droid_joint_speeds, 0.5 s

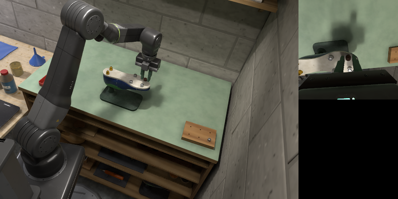R joints 29 41 69 0 70 165, 522 -333 177, 0 0 -100, -25 -97 0, 24. Torso joints 455. Base. Camera -413 -366 962, 71 0 -71, 12 -98 13

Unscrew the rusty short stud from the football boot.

[0.00, 0.00, 0.00, 0.00, 0.00, 0.01, 1.00, 0.000, 0.000, 0.000, 0.000]
